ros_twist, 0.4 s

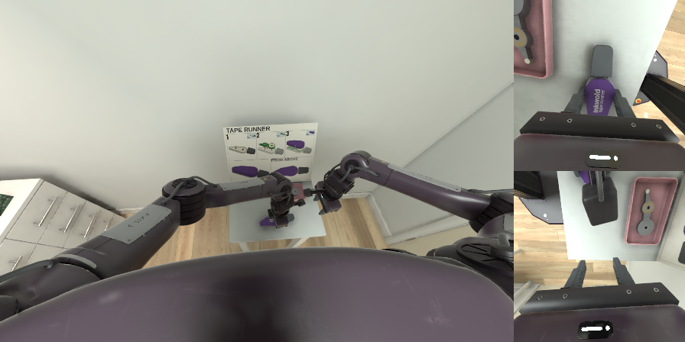R 358 -294 110, 0 0 -100, 100 9 0, 50. L 344 -121 19, -1 0 -100, -100 -8 1, 52. Base. Head -6 57. Camera 125 -11 790, 53 -5 -84, -10 -99 0

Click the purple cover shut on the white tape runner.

right_twist: {linear: {x: 0.000, y: 0.000, z: 0.000}, angular: {x: 0.00, y: 0.00, z: 0.00}}
right_gripper: {position: 0.050}
left_twist: {linear: {x: 0.000, y: 0.000, z: 0.001}, angular: {x: 0.00, y: 0.00, z: 0.00}}
left_gripper: {position: 0.068}
cmd_vel: {linear: {x: 0.000, y: 0.000}, angular: {z: 0.000}}
head: {pan: 0.00, tilt: 0.00}
